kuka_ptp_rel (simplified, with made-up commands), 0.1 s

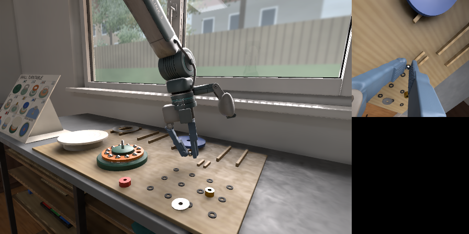R joints 29 32 107 -16 34 148, 502 -309 51, 5 -20 -98, 25 -94 21, 11. Torso joints 101. Camera 14 -411 251, 94 30 -19, 31 -95 3

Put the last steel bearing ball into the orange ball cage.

PTP_REL {A1 -1.78, A2 -1.25, A3 1.76, A4 1.66, A5 0.29, A6 0.50}
GRIP(8.6)
